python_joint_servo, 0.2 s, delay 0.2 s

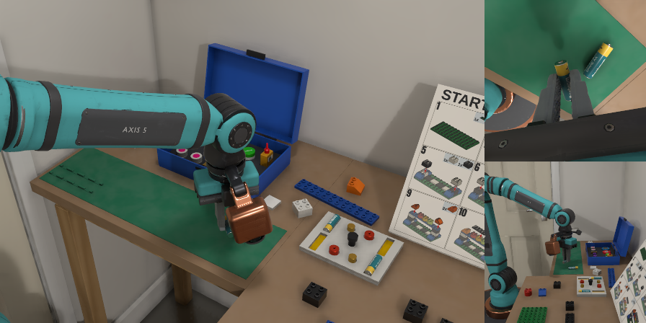R joints 19 -13 126 0 66 111, 471 -138 829, 0 0 -100, 77 -64 0, 13. Camera -196 -624 1582, 67 45 -59, 56 -83 0
arm.servo_j([0.328, -0.227, 2.206, 0.005, 1.158, 1.937])
arm.gripper.move(0.013)

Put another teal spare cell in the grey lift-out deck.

arm.servo_j([0.479, -0.063, 2.046, -0.003, 1.155, 2.403])
arm.gripper.move(0.009)
